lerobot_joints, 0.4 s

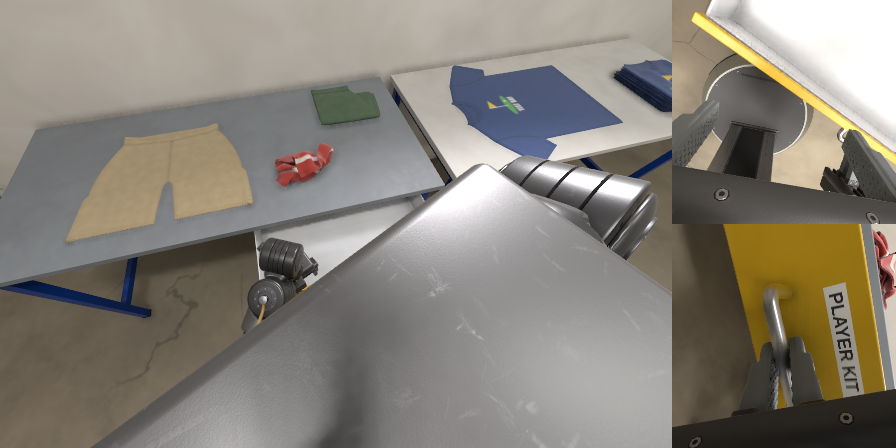R joints -24 14 -60 61 70 15 -41, 210 -237 700, 94 -8 -32, 31 -13 94, 12. L joints 8 -8 -54 102 4 -113 51, 311 -61 872, 0 0 -100, 0 -100 0, 110. Torso joints 867. Base. Head -37 61. Camera 103 -41 1545, 38 -29 -88, -61 -79 0
{"right_j1.pos": -23.7, "right_j2.pos": 14.0, "right_j3.pos": -60.4, "right_j4.pos": 60.8, "right_j5.pos": 70.4, "right_j6.pos": 14.5, "right_j7.pos": -40.8, "right_grip.pos": 11, "left_j1.pos": 7.8, "left_j2.pos": -8.3, "left_j3.pos": -54.5, "left_j4.pos": 101.9, "left_j5.pos": 3.9, "left_j6.pos": -113.2, "left_j7.pos": 51.3, "left_grip.pos": 100, "t1.pos": 867.2, "forward.pos": 0.0, "left.pos": 0.0, "turn_left.pos": 0.0, "pan.pos": -37.4, "tilt.pos": 61.0}

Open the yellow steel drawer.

{"right_j1.pos": -27.6, "right_j2.pos": 10.4, "right_j3.pos": -56.7, "right_j4.pos": 58.1, "right_j5.pos": 70.3, "right_j6.pos": 20.4, "right_j7.pos": -41.0, "right_grip.pos": 0, "left_j1.pos": 7.7, "left_j2.pos": -8.2, "left_j3.pos": -54.5, "left_j4.pos": 101.9, "left_j5.pos": 3.9, "left_j6.pos": -113.1, "left_j7.pos": 51.3, "left_grip.pos": 100, "t1.pos": 867.8, "forward.pos": 0.0, "left.pos": 0.0, "turn_left.pos": 0.0, "pan.pos": -37.4, "tilt.pos": 61.0}
